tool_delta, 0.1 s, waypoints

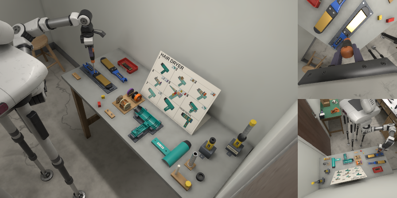R -291 810 1063, 1 100 1, 18 1 -98, 31. Base. Camera 1021, 5 75 66, 100 -7 0

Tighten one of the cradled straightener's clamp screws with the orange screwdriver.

R499501505499500613490 B500500500
